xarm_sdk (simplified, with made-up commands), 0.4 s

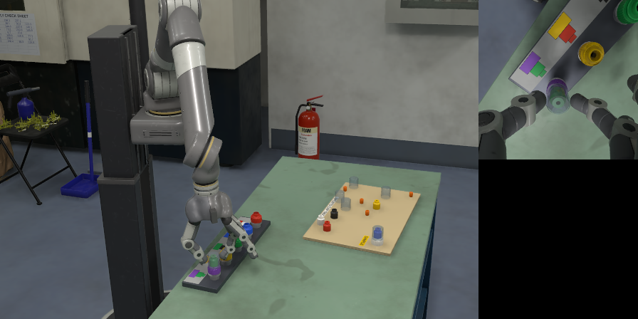R 282 -512 903, 4 3 -100, 92 39 5, 30, tips 0 -28 175, 30 94 176, 0 26 178, -30 96 176. Base. Camera 561 -1900 1718, -14 92 -37, 99 13 -3
arm.set_servo_cartesian([281.8, -512.1, 903.1, 177.2, -1.0, 113.3])
arm.set_gripper_position(168)
arm.move_thumb(0.0, -27.6, 175.4)
arm.move_index(30.3, 94.4, 176.3)
arm.move_middle(0.0, 25.8, 177.7)
arm.move_ring(-30.3, 95.8, 176.1)
base.move(0.0, 0.0, 0.0)

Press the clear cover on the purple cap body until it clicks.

arm.set_servo_cartesian([283.1, -512.1, 923.6, 177.6, 0.1, 113.3])
arm.move_thumb(0.0, -26.7, 175.4)
arm.move_index(30.3, 124.4, 157.3)
arm.move_middle(0.0, 24.1, 177.7)
arm.move_ring(-30.3, 124.8, 157.1)
